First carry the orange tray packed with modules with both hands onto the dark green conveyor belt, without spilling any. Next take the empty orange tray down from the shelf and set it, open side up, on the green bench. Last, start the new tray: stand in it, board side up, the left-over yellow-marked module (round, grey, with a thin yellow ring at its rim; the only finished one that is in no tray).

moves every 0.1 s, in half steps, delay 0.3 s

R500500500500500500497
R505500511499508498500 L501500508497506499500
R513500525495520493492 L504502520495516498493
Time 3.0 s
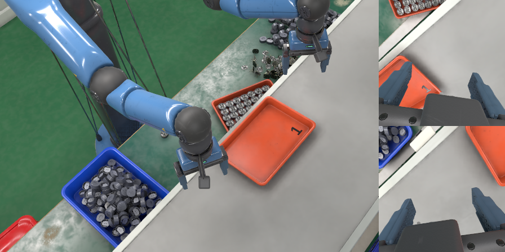C556 R486737367502600499594498533094e428703419 L558735448502600498600498499094e501703499

R523502542493536490500 L509508535492528497500
R531504556492548486487 L512510549489538494491
R536506567490556482500 L513510560486544493500
R533506571490558482494 L511510565486548493495
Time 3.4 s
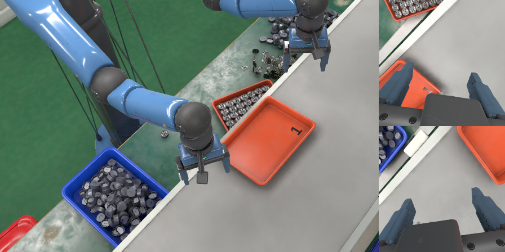C556 R488737371505600496597496522089e428706421 L558735450502600496599497490087e500705501

R533508571494558481500 L511512565485550491500
R531508572495560478495 L510514563485550491494
R527510573499558477500 L505518563486550488500
R526512576502558475494 L504520564487550486494
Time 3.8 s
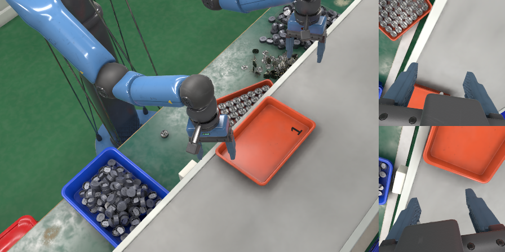C556 R495738385514598485597483481075e426714432 L561738464505599484590489457076e499714511

R524514577503558472500 L503520566488548483500
R521514578505556472494 L500520565488548483494
R517518580510554472500 L495524565490548482500
R514520579511554471495 L495526563489546481494
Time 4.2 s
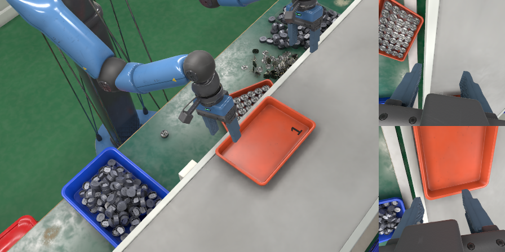C556 R501741402524594476574467442064e423722444 L562742478506596472566475429064e495722523

R510522578513554470500 L494528561490546478500
R508524579515554469494 L491530560490546476494
R505528576517552469500 L488532558491546474500
R502530575521550469494 L485534557491546474494
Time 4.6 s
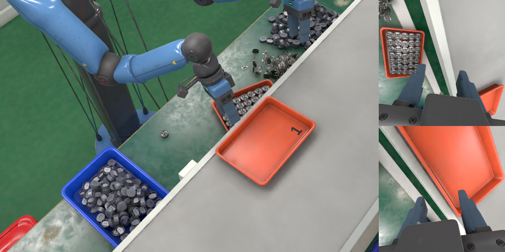C556 R505745420533590471535460416053e418728455 L562747492507592461532461414052e489728534

R498532575524550470500 L482534554493544473500
R494534572524550470494 L479536548493544473494
R493538569526550469500 L478540544492544471500
R490540568529550470494 L479542542493542468494
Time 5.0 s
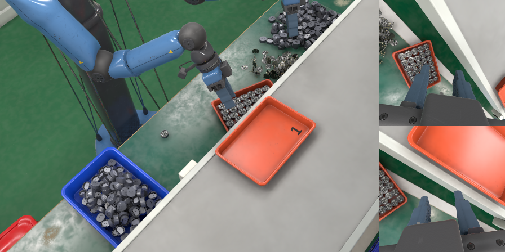C556 R506751437541586469490470405041e409733463 L559755505510587451492452413040e480733543

R486544563529548472500 L475542537493542468500
R483548557532548473494 L472544532495542467494
R482550554532548473500 L473546527494540466500
R478552551532548473495 L473546523494540466496
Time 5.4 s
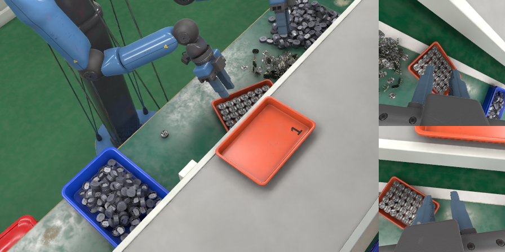C556 R503760452548582468451495413029e400736468 L554764515512581443454453424028e471737548

R479554546533546475500 L473542518495536467500
R478552540532542478500 L475540513494532470500
R481542532527534482500 L481532511496526476500
R487530521520524487500 L486522508497518484500
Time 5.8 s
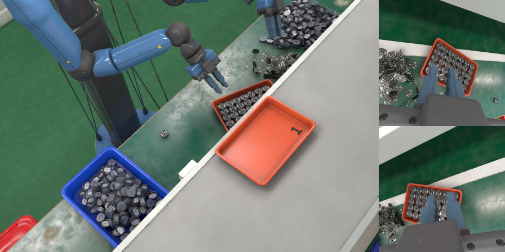C556 R499771464553579469425526439018e391738470 L548774520513575435423466446018e462739549

R492518512512514493500 L491514504498510490500
R496506506504506498497 L496504502500504496497
R501500502500502500497
R502498499500500500497
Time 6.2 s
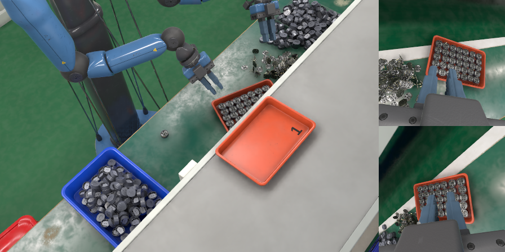C556 R495780470555578471418545464018e385739470 L543780522513570430410478461018e457739550

R499498498500500500497
hold
R500500500
hold
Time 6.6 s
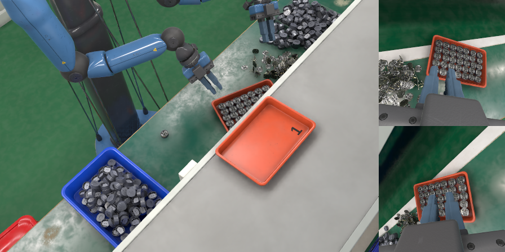C556 R495780471555578471418545465015e385739470 L543780523514570430410480462015e457740550

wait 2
R500504500 L500504500
R500514500e497514499 L500514500e500514500
R500526500e497530499 L500526500e500530500
R500538500e497540499 L500538500e500540500
R500546500e497542499 L502546499e500540500
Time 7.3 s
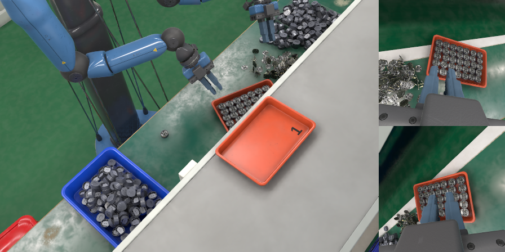C556 R495781471555578471418545465015e385739470 L543781523514570430410480462015e457739550

R500550500e497542499 L500550500e500542500
R500548500e497542499 L500548500e500542500
R500542500e497542499 L500542500e500542500
R500538500e497542499 L500538500e500542500
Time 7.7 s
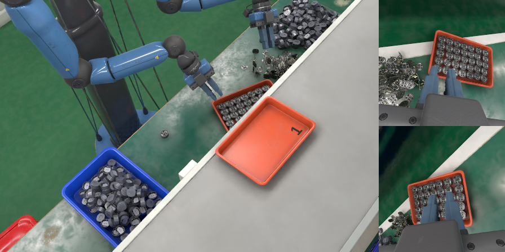C556 R495790471555578471418545465015e385747470 L543790523514570430410480462015e457747550

R500540500e497542499 L500540500e500542500
R500540500e497542499 L500542500e500542500
R500540500e497540499 L500540500e500540500
R500538500e497540499 L500536500e500540500
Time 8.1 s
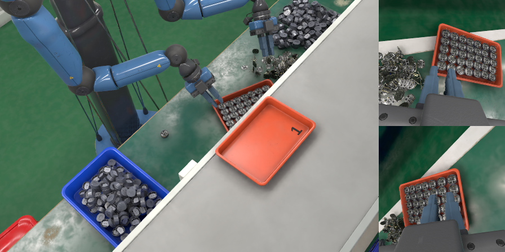C556 R495800471555578471418545465015e385757470 L543800523514570430410480462015e457757550

R498540501e497540499 L498540501e500540500
R498538501e497540499 L498540501e500540500
R500534500e500540500 L500534500e500540500
R500524500e500538500 L500524500e500538500
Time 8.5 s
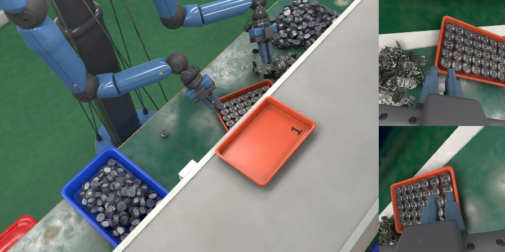C556 R495809471555578471418545465015e385766470 L544809523514570430410480462015e457766550

R500510500e500522500 Le500522500
R500502500
hold
hold
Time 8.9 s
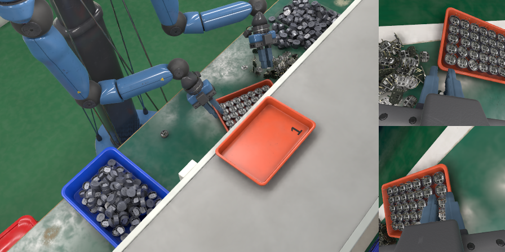C556 R495816471555578471418545465015e385774470 L543816523514570430410479462015e457775550

hold
R504504489495502498500 L505506487
R507508482489506496500 L511512471
R510512474484510494500 L519516457
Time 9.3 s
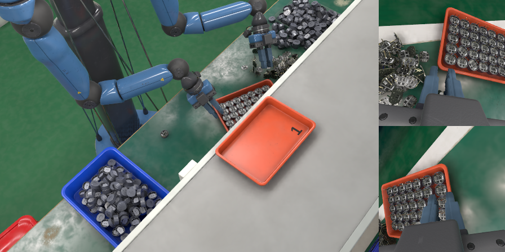C556 R495816471555578471418545465015e385775470 L543816523514570430410480462015e457775550

R513514468481510491500 L522520451
R514516468479512492500 L519522453
R513518470481512491500 L515524459
R511524480489506494500 L509524470
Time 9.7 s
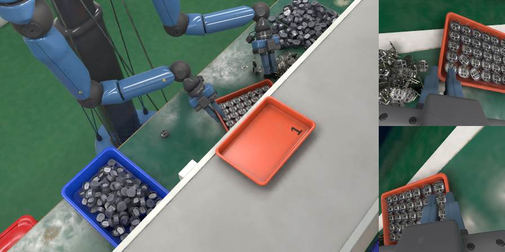C556 R497818466556573461418545466015e386775470 L547819515513570430410479462015e459775549

R506530489495502498500 L503522481
R507528495497502499500 L499520487
R506524499 L500516489
L500508496
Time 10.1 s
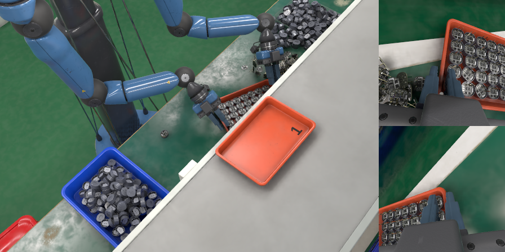C556 R500823460557565449418546466015e389774471 L549824507513571430410479462015e462774548

R500504500
L500500500
R498500501500500500485 L500500500500500500485
hold
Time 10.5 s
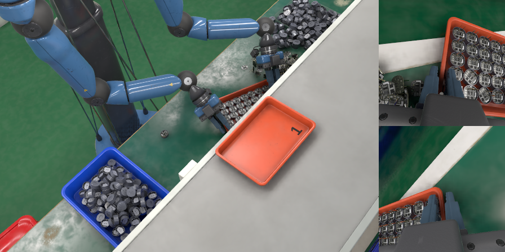C556 R501827460557564448418546466015e391774472 L550827506513570430410479462015e462774548

hold
hold
hold
hold
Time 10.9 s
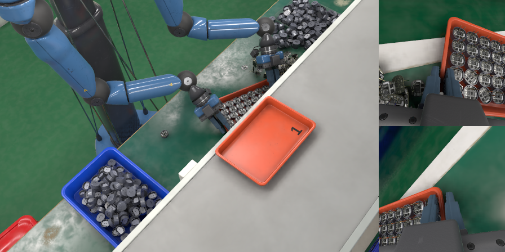C556 R501827460557564448418546466015e391774472 L550827506513570430410479462008e463774548

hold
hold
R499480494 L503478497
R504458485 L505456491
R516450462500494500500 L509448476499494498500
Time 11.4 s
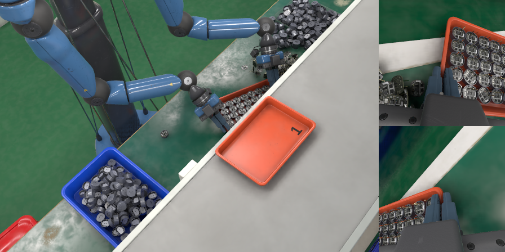C556 R501827460557564448418546466007e391774472 L549827506513570430410479462007e463774548

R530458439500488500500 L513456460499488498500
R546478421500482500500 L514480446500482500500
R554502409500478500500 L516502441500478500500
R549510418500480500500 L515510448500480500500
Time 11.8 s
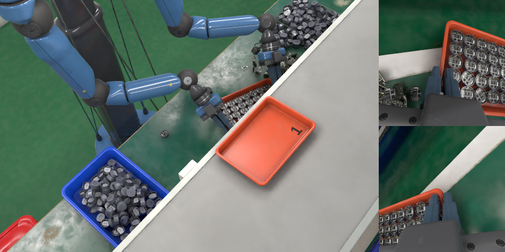C556 R504819455559564451419545463009e391774471 L551819502516570431411479459009e462774547

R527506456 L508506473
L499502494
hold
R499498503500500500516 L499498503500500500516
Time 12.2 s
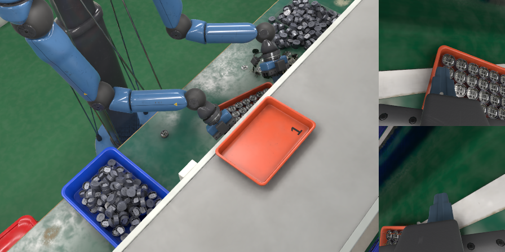C556 R515818437565564459425545452000e396773466 L554818490525571434418479447000e461774545

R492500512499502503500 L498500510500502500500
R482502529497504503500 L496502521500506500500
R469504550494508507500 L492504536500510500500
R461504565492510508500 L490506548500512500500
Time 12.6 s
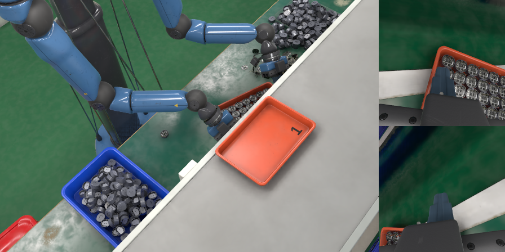C556 R514818437565565459425545452000e397773466 L554818491525571434418479447000e461774545

R458504570491510508500 L489512544500510500500
R460506569491510510500 L490520533500508500500
R474516551 L492526517
R489528529498504505500 L494524502500502500500
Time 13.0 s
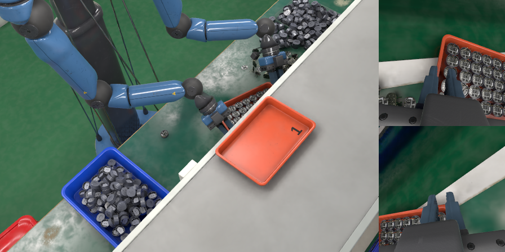C556 R507819449559566452420539455016e394774469 L553820499520570432414479453016e461775546

R498532512 L495522498
R504528505 L497518497
R501518502 L497510499
R501504502
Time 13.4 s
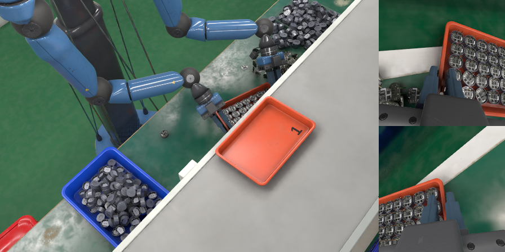C556 R502824459553566447416533457016e393774472 L551825502518570431413479456016e461775547

L500500500
R500500500500500500484 L500500500500500500484
hold
hold
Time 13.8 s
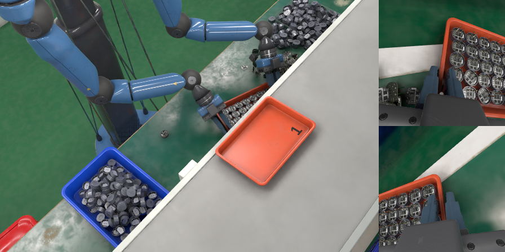C556 R503827459553566447416533457016e395773472 L550827502518570431413479456016e461775547

hold
hold
hold
hold
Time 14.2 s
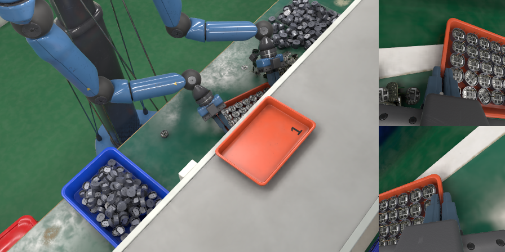C556 R503827459553566447416533457007e395773472 L550827502518570431413479456007e461775547

hold
R501480497 L503480497
R507460491 L506460493
R522448475502496499500 L514450483499494498500
R536452456500490500500 L521452473499490498500
R550472439499486498500 L528472464499486498500
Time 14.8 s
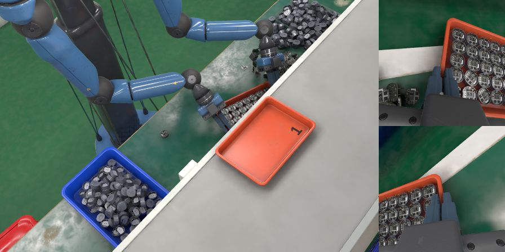C556 R503824459553567447416533457007e395773472 L551824501518570431413479456007e461775547

R560492428500482500500 L531494456501482497500
R565502424500480500500 L532506453502480499500
R570504424501480497500 L532506453499478498500
R568504425501480497500 L530506454501478497500
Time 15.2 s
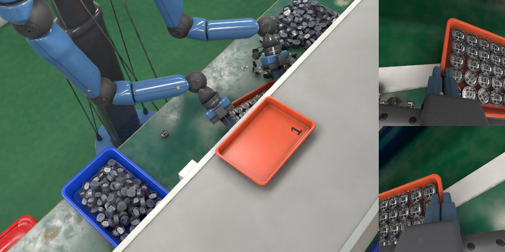C556 R512817448558567453420533449007e398773470 L556817495524570433417478448007e462774546

R567504428500480500500 L528506455502480499500
R564508431500482500500 L528510455502482499500
R559514435500484500500 L528516455502484499500
R549524446500490500500 L526526460502488499500
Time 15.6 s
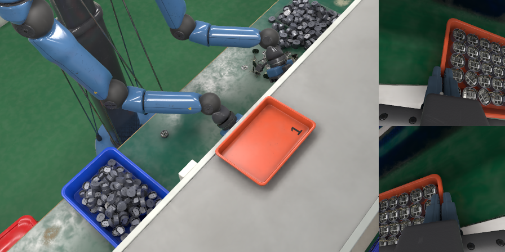C556 R528818431565567463430533437007e409769464 L563818484535570438427479435007e465774543

R535534461500496500500 L523536468
R519536479 L515538480
R509528490 L507530491
R503514497 L502518499
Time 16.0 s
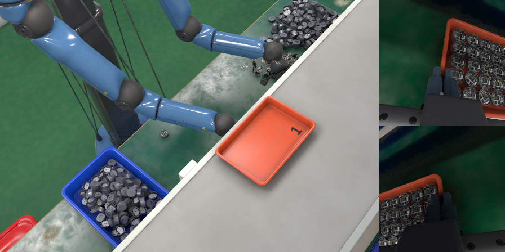C556 R540823418568567470437533430007e425759455 L569823475541570442434478428007e470772538

hold
L499500503502500499500
hold
R500500500500500500510 L499500503502500499510
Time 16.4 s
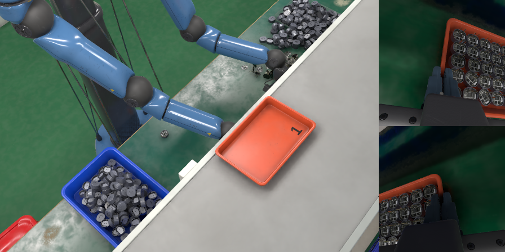C556 R542828415568567470437533430007e433752451 L571828472541570442434478428007e475770536

R500500500500500500508 L499500503502500499509
hold
hold
R496498502 L498496501
R485484506 L491480510
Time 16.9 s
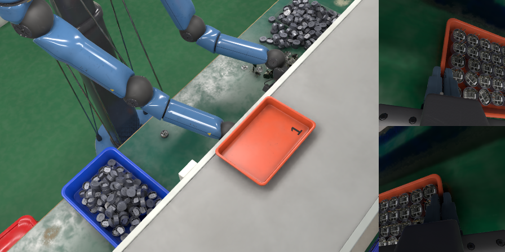C556 R542828415568567470437533430012e434751451 L571828472541570442435478428007e474770536

R472468510 L484462524
R454458520 L469448535
R440454528499500498506 L454438540500500500506
R427462538 L439436540
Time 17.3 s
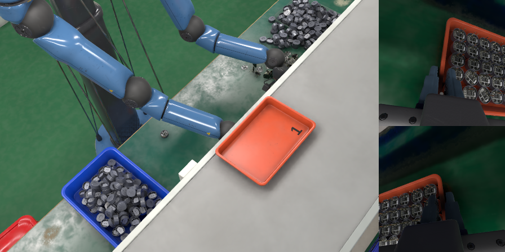C556 R541827416568567470437533430015e430755452 L571827474541570442434479427016e473771537

R420472546500500500509 L428436535500500500509
R417476549 L426432530
R416478552500500500512 L432424523498500501500
R415482550498498501500 L441416510
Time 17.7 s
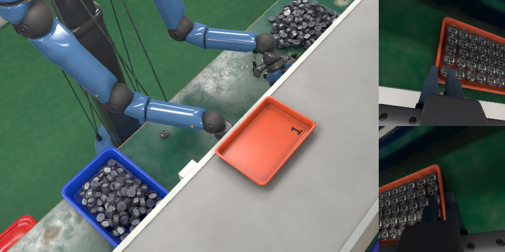C556 R528818422568566470437533430015e411767458 L561814482542570442435479427016e461774542

R412484549496494502504 L449408498498500501500
R411490545497490503500 L459402485
R410496543496486506505 L466400478497500499500
R409502542493482509500 L473398473
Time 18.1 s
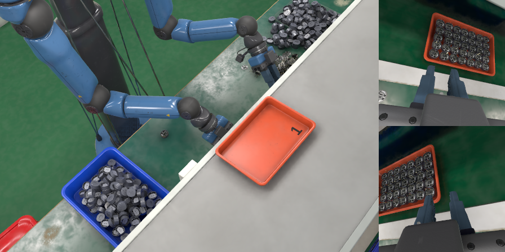C556 R509813433568567470437533429027e391774465 L546797487542570442435479427025e448776547

R406508540491478510505 L475398472
R406512540490474511500 L477400471498500501500
R406516539488470514505 L478400468
R405516537488470514500 L482406458498500501500
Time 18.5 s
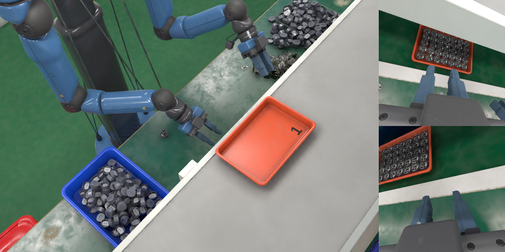C556 R489811442568569475444527422036e370776468 L538775483542569441435478427025e451776546

R404516535490470513504 L488414442
R404516535490470513500 L500434424499502503500
R406516534488472514505 L513456409500502504500
R410516534488472514500 L523480403500502504500
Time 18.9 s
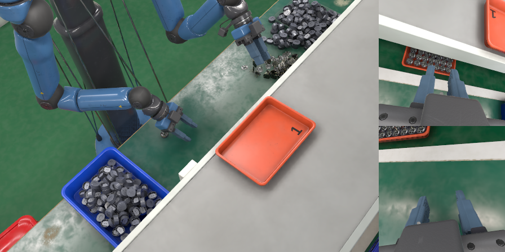C556 R467814451566573483460515410046e349772471 L533753475543568441435477427025e463774537

R418514531492474512500 L529498400500502504500
R439510524495482509500 L532508403502502504500
R459506516495488504500 L530508413502502504500
R479502507497494503500 L523508433
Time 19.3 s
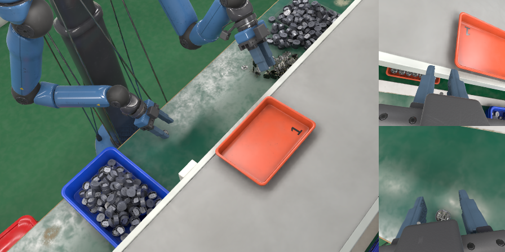C556 R446817458561579491480504402055e331765472 L535743456540570440435475428025e476767522

L516506456501500502500
R501500502 L508504479
R501502502500500500500
L501500502
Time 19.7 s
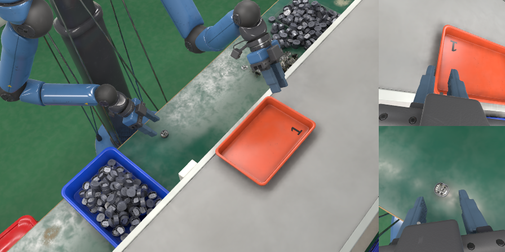C556 R436819462558581494491500400055e323760472 L542744437537571441435474428025e481760512

hold
hold
hold
L512508488
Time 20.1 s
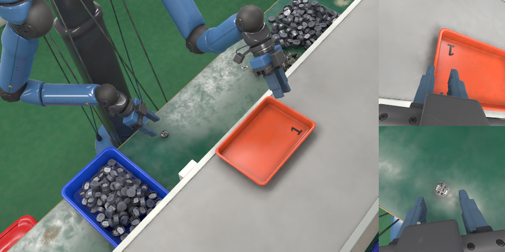C556 R436819462558581494491500400055e323760471 L543745435537572441436474428025e482759510

R500498500 L527516477
L540524467
L544530461
L534534468
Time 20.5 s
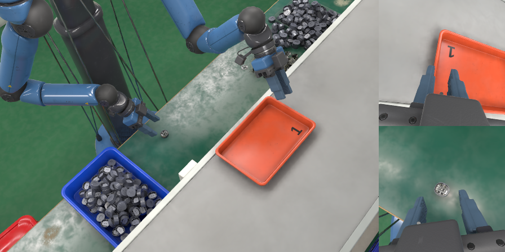C556 R436819462558581494491500400055e323760471 L545746433537572441435474428025e482759510

L522532480
L512530488
L506524493
L502514495
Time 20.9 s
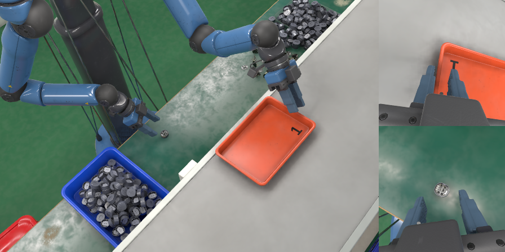C556 R437819462558581494491500400055e323760471 L553753426537572441435474428025e485756507

hold
hold
L500498500498500501476
hold
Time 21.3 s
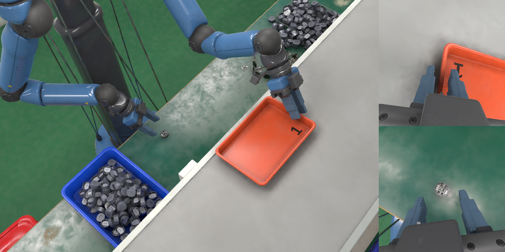C556 R436819462558581494491500400055e323760471 L554758424537572441435474428025e485757508

hold
hold
hold
hold
hold
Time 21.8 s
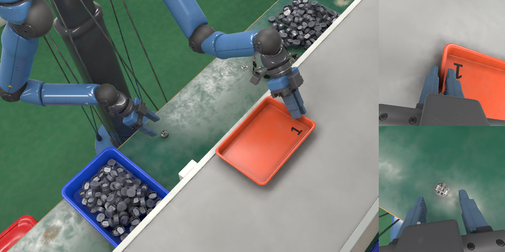C556 R436819462558581494491500400055e323760471 L554758424537572441436474428008e485757508

hold
L499476503
L495454509
L484446529
L471452554500500500500
L459474577
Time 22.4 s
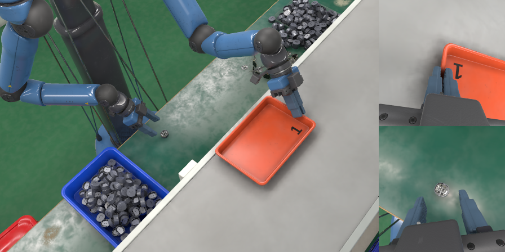C556 R436819462558581494491500400055e323760471 L554756424537572441435474428007e485756507

L451496589
L451504593
L451506593
L449508594
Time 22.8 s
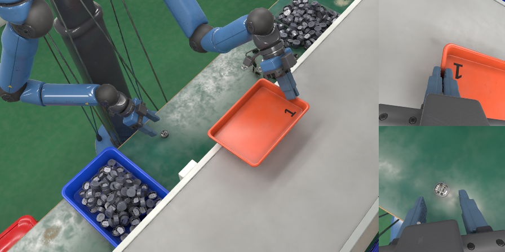C556 R436819462558581494491500400055e323760472 L548746435537571441435474428007e484759511

L449510594
L450516591
L455530587
L466556572
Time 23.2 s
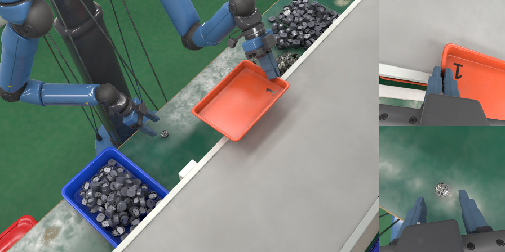C556 R436819462558581494491500400055e323760472 L537747455537571441435474428007e476767523

L474580555
L483594540
L487600532
L490600528
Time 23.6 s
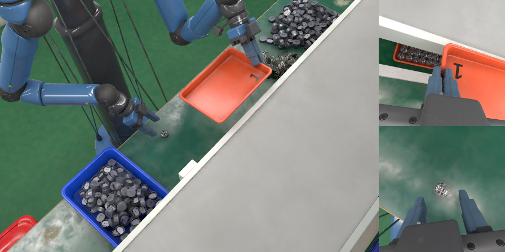C556 R436819462558581494491500400055e323760472 L528755474537571441435474428007e463774537

L492600527
L492600527
L490602528
L490600528
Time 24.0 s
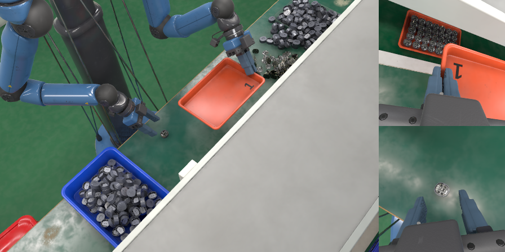C556 R436819462558581494491500400055e323760472 L524776481537572441435474428007e443776549

L490598528
L490598526
L491598526
L493584520
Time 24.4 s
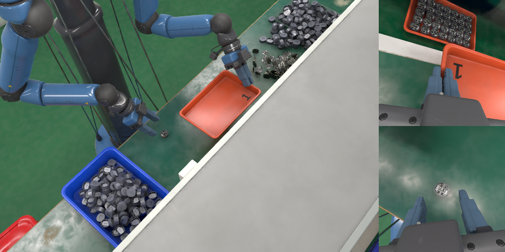C556 R436819462558581494491500400055e323760471 L523799487537572441435474428007e430774555

L495568513
L498548505
L499532503
L500516500
